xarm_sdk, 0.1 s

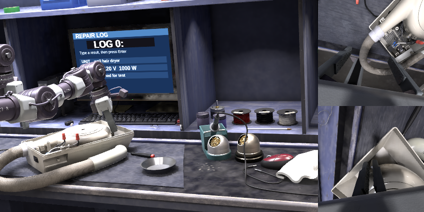R 749 -325 980, 12 -20 -97, -89 -46 -2, 11. L 508 -79 1078, 0 0 -100, 0 -100 0, 104. Camera -829 -1183 1507, 89 38 -24, 37 -92 -10
right.set_servo_cartesian([749.1, -324.6, 979.8, -178.9, -13.6, -63.0])
right.set_gripper_position(90)
left.set_servo_cartesian([507.7, -79.2, 1077.6, -179.9, 0.2, 0.0])
left.set_gripper_position(850)

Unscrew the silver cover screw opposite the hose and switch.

right.set_servo_cartesian([749.3, -325.4, 980.3, -178.9, -14.6, -67.0])
left.set_servo_cartesian([507.6, -79.3, 1077.6, -179.9, 0.1, 0.0])
